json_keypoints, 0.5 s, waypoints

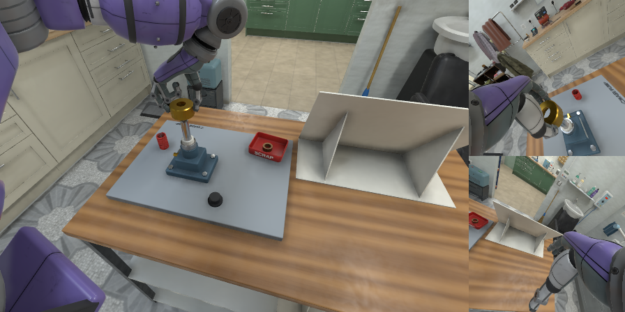R 428 -202 1181, 0 0 -100, 100 0 0, 96, tips 15 -12 123, 21 106 124, 4 106 125, -13 107 122. L 474 377 1035, -1 0 -100, 46 -89 0, 48, tips 15 -15 124, 24 -78 125, 6 -79 125, -11 -43 56. Base. Head 31 45. Camera 159 42 1310, 61 37 -71, 52 -86 0
{"right": {"points": [428.0, -202.1, 1300.5, 370.1, -202.1, 1180.5, 486.1, -202.0, 1180.6], "thumb": [14.9, -12.0, 123.1], "index": [21.1, 105.6, 124.2], "middle": [3.9, 106.3, 125.3], "ring": [-12.5, 106.7, 121.6]}, "left": {"points": [474.5, 377.2, 1155.4, 489.6, 346.9, 1035.3, 458.0, 407.2, 1035.4], "thumb": [15.0, -15.0, 124.4], "index": [23.8, -77.5, 125.3], "middle": [6.3, -78.7, 125.4], "ring": [-10.8, -43.0, 55.6]}, "base": [0.0, 0.0, 0.000], "head": [0.544, 0.783]}

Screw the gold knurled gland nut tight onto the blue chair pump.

{"right": {"points": [427.6, -202.4, 1300.7, 369.7, -202.3, 1180.6, 485.7, -202.3, 1180.7]}, "left": {"points": [474.9, 378.1, 1114.3, 486.8, 354.3, 994.4, 462.4, 401.4, 994.3], "thumb": [16.5, -41.9, 118.5], "index": [22.5, -64.2, 123.1], "middle": [6.2, -65.0, 122.0], "ring": [-10.8, -43.1, 55.6]}, "base": [-0.1, -0.1, 0.000]}
